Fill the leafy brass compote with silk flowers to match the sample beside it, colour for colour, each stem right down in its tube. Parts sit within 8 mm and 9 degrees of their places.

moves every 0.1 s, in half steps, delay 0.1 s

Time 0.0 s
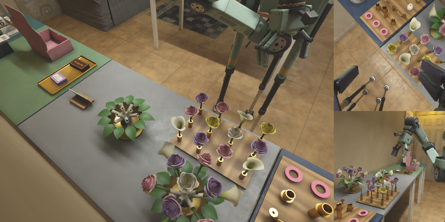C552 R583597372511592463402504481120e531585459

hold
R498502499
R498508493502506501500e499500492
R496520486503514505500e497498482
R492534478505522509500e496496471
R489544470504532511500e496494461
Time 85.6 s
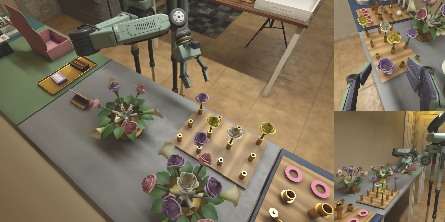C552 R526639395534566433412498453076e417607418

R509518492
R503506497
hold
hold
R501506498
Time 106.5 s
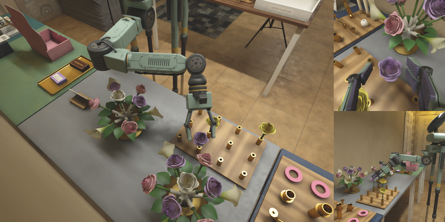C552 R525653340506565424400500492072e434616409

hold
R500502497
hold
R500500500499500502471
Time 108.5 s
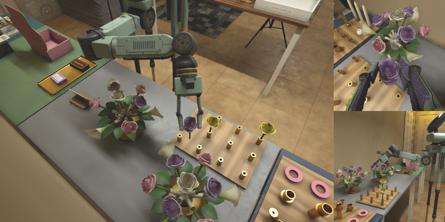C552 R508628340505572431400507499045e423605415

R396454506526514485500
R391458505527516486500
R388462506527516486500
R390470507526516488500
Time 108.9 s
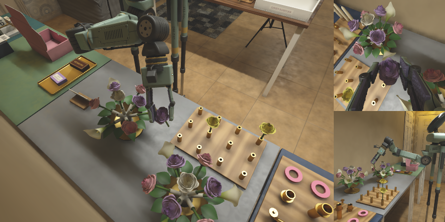C552 R486619342507583445402516512045e413603422

R387474507526516488500
R386478509526514488500
R387484510522512490500e466502529
R386494512514508493500e460512532
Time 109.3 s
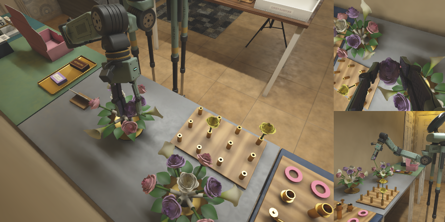C552 R462614343510591460406522525045e404603428

R388502513507504498500e455516538
R389514517
R398532522
R427542522
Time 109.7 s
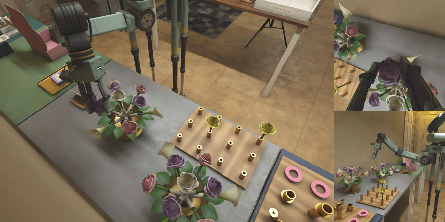C552 R439617347511592462406522527045e394608437

R466540519
R493528515
hold
R500502503
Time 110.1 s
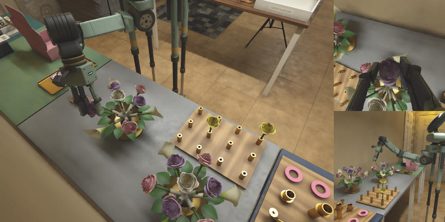C552 R435623350511592462406522527045e390612441

R500500500
hold
R502504501
R505512507
R509520511
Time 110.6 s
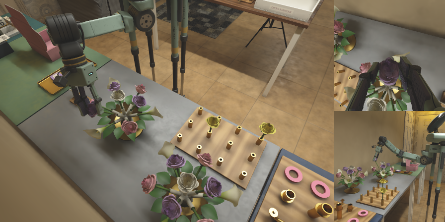C552 R435624351510592463406522527045e390613442

R509522511
R508520512
R507520511501500498500
R508522512
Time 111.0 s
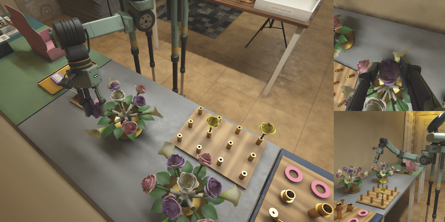C552 R437629353511592463406522527045e388615443

R508524512
R510526513
R510526513
R509522511
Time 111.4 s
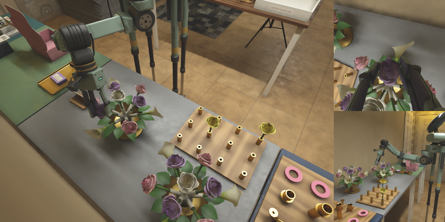C552 R439634356511592463406522528045e387619445

R506516508
R503510505
hold
hold
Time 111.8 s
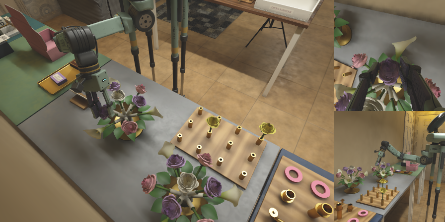C552 R439636357511592462406522528045e386620446

hold
R502504501500500500531
hold
R502502501
hold
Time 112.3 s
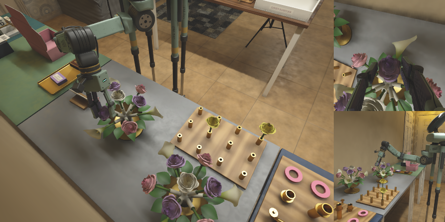C552 R440636357511592462406522528059e386621446

hold
hold
hold
hold
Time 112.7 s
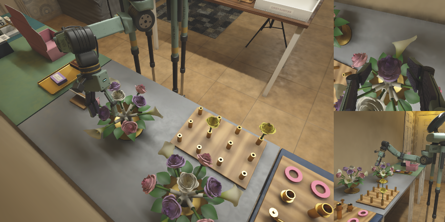C552 R440636357511592462406522528076e386620446

R499490502
R496476507e500494500
R495452519
R495430537497500500500
R497418560492502504500e480438543
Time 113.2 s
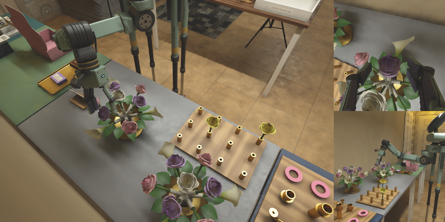C552 R439629360511592462407522528076e386616447

R505422578486504507500e473438561
R509428589482506509500e473450566
R511434593481506507500e476450576
R513438594482504506500e480442583
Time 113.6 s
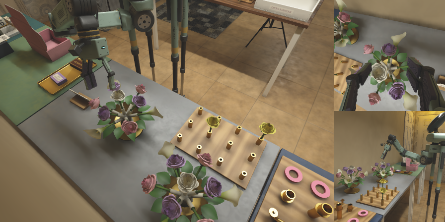C552 R440613376505588452406521528076e380605461

R512438591485504506500
R511450574488504505500
R509466552
R504482529
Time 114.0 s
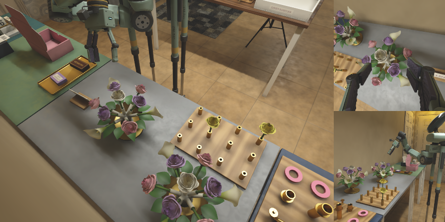C552 R442602393499582442406520529076e378597473

R503492513
R500498503500500500500
hold
hold
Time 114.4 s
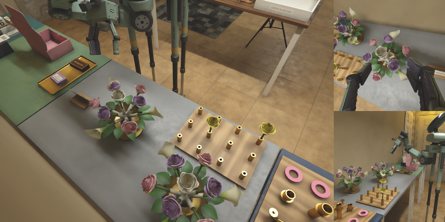C552 R443600396499582442406520529076e378596474

hold
hold
hold
hold
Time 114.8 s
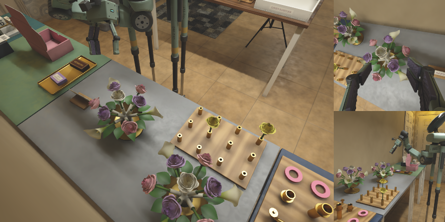C552 R443600396499582442406520529076e378596474

hold
hold
hold
hold
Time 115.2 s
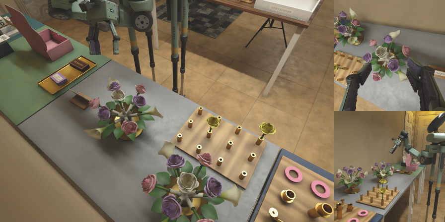C552 R443600396499582442406520529076e378596474

done
